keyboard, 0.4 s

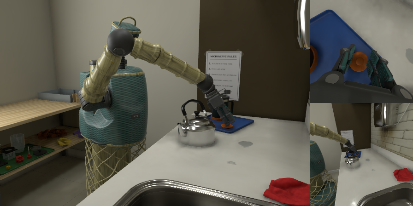R 380 360 1258, 54 83 -14, -25 0 -97, 44. Camera 407, 0 21 98, 100 0 0

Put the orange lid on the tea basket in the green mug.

> x44
